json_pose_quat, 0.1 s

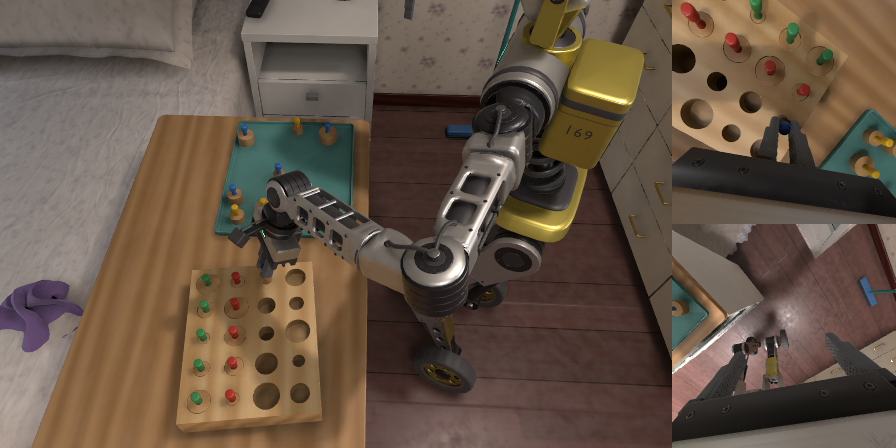R 379 -270 250, 0 0 -100, 0 -100 0, 110. L 372 493 98, 21 23 -95, 79 -61 2, 14. Base. Camera 13 878 923, 28 -53 -80, -89 -46 -1
{"right": {"position": [0.379, -0.270, 0.250], "rotation": [0.000, 1.000, -0.001, 0.001], "gripper": 0.110}, "left": {"position": [0.372, 0.493, 0.098], "rotation": [0.059, -0.886, -0.435, -0.149], "gripper": 0.014}, "base": [0.000, 0.000, 0.000]}

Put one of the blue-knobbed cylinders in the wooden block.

{"left": {"position": [0.373, 0.492, 0.080], "gripper": 0.000}}
